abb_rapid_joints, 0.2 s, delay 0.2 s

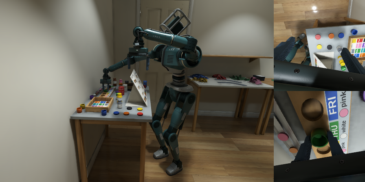R joints 71 41 -96 37 -73 63 -71, 578 -425 820, 9 16 -98, -88 47 -1, 38. L joints 110 41 -95 75 102 -102 -100, 533 270 1161, 0 1 -100, 71 -71 0, 110. Torso joints 445. Base. Camera 949 1125 1299, -41 -86 -29, -90 43 2
T_ROB_R: MoveAbsJ [71.0,40.9,-95.8,36.9,-73.1,63.3,-71.3], vmax, fine, tool0;
T_ROB_R: g_MoveTo 37.6;
T_ROB_L: MoveAbsJ [110.0,41.4,-94.6,75.5,102.0,-102.1,-100.4], vmax, fine, tool0;
T_ROB_L: g_MoveTo 110.0;
Set_torso [444.5];
Set_base [0.0,0.0,0.0];

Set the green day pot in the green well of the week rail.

T_ROB_R: MoveAbsJ [70.9,41.1,-95.8,37.1,-73.2,63.0,-70.7], vmax, fine, tool0;
T_ROB_R: g_MoveTo 48.4;
Set_base [0.0,0.2,0.0];
